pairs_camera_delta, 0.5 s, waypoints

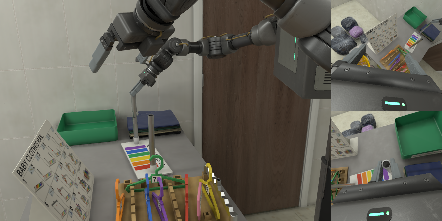R -153 -82 1466, -67 74 7, -22 -28 93, 21. L -92 -101 640, -52 47 72, 71 -24 67, 110. Base. Camera 1472, -3 -95 -30

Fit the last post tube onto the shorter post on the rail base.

R: position x=+1 y=+30 z=+10 rotation rx=+0.0 ry=+0.0 rz=+0.1 grip=-21 | L: position x=+0 y=+0 z=+0 | base forward=+0 left=+0 turn_left=+0.0
